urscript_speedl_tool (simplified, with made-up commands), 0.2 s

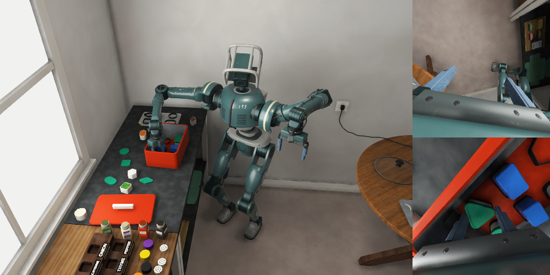R -327 1297 1658, 1 100 -1, 65 0 76, 59. L 375 983 1239, 0 100 0, -80 0 60, 110. Base. Camera 1351, -1 58 81, 100 2 0

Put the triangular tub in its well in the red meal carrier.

right: speedl(in_tool([-0.001, 0.000, -0.002, 0.00, 0.00, 0.00]), a=5)
right: rq_move(141)
left: speedl(in_tool([0.000, 0.000, 0.000, 0.00, 0.00, 0.00]), a=5)
left: rq_move(0)
set_base([0.000, 0.000, 0.00])
